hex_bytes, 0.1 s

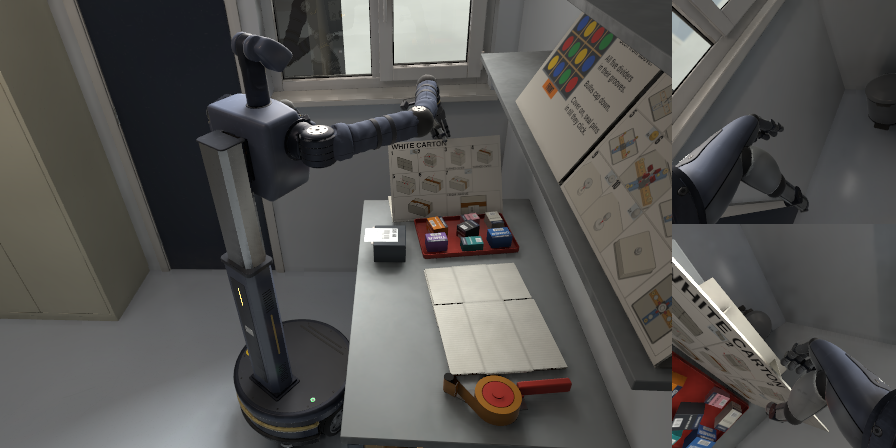R 340 836 1700, 39 74 -54, -2 59 80, 60, tips 15 9 124, 21 84 125, 4 84 125, -12 84 121, -27 87 109. L -177 925 1935, 0 100 0, -68 0 -73, 96, tips 15 12 123, 21 -106 124, 4 -106 125, -13 -107 122, -28 -104 102. Base. Camera 1095, -4 57 82, 100 8 0

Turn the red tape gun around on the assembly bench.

7F37FE7DD800800800612800800800800800800800800800800800800800800800800800800800800800000800800800800800800800800800800800800800800800800800800
